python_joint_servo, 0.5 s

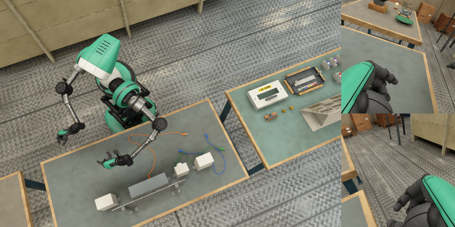R joints 76 3 -83 82 12 -103 153, 596 56 101, 67 22 -71, 35 -94 3, 6, tips 15 32 125, 16 62 125, 6 44 74, -10 40 66, -21 39 59. L joints -21 66 34 102 121 -60 7, 445 369 150, 1 -82 -58, -100 -1 0, 48, tips 14 -5 126, 14 -93 127, 6 -43 74, -10 -40 66, -21 -39 59. Torso joints 259. Base. Camera 375 984 1948, -25 -26 -93, -71 71 -1
right.servo_j([1.326, 0.054, -1.444, 1.429, 0.217, -1.806, 2.664])
right.gripper.move(0.006)
right.move_thumb(0.015, 0.032, 0.125)
right.move_index(0.016, 0.062, 0.125)
right.move_middle(0.006, 0.044, 0.074)
right.move_ring(-0.010, 0.040, 0.066)
right.move_little(-0.021, 0.039, 0.059)
left.servo_j([-0.372, 1.146, 0.600, 1.777, 2.108, -1.042, 0.122])
left.gripper.move(0.048)
left.move_thumb(0.014, -0.005, 0.126)
left.move_index(0.014, -0.093, 0.127)
left.move_middle(0.006, -0.043, 0.074)
left.move_ring(-0.010, -0.040, 0.066)
left.move_little(-0.021, -0.039, 0.059)
torso.move(0.259)
base.move(0.000, 0.000, 0.000)

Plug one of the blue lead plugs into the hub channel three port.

right.move_index(0.015, 0.062, 0.125)
right.move_middle(0.006, 0.044, 0.073)
left.servo_j([-0.378, 1.139, 0.610, 1.778, 2.105, -1.050, 0.120])
left.gripper.move(0.070)
left.move_thumb(0.015, 0.008, 0.124)
left.move_index(0.015, -0.104, 0.124)
left.move_middle(0.006, -0.044, 0.074)
